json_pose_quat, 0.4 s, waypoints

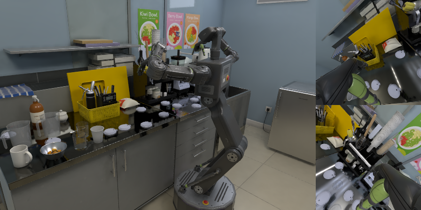R 325 -469 482, 0 0 -100, 100 0 0, 72, tips 15 -12 123, 15 106 124, 6 44 74, -10 40 66, -21 39 60. L 429 229 389, -1 0 -100, -100 0 1, 96, tips 15 12 123, 21 -106 124, 4 -106 125, -13 -107 122, -28 -104 102. Base. Camera -426 1518 707, 48 -81 -33, -86 -52 2
{"right": {"position": [0.325, -0.469, 0.482], "rotation": [0.001, -0.707, -0.707, 0.002], "gripper": 0.072, "thumb": [0.015, -0.012, 0.123], "index": [0.015, 0.106, 0.124], "middle": [0.006, 0.044, 0.074], "ring": [-0.010, 0.040, 0.066], "little": [-0.021, 0.039, 0.060]}, "left": {"position": [0.429, 0.229, 0.389], "rotation": [0.003, 0.707, -0.708, -0.001], "gripper": 0.096, "thumb": [0.015, 0.012, 0.123], "index": [0.021, -0.106, 0.124], "middle": [0.004, -0.106, 0.125], "ring": [-0.013, -0.107, 0.122], "little": [-0.028, -0.104, 0.102]}, "base": [0.000, 0.000, 0.000]}

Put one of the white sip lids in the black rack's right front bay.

{"right": {"position": [0.321, -0.471, 0.482], "rotation": [0.001, -0.707, -0.707, 0.000], "index": [0.016, 0.106, 0.124]}, "left": {"position": [0.426, 0.227, 0.391], "rotation": [0.001, 0.707, -0.707, -0.001]}, "base": [-0.035, -0.039, 0.067]}
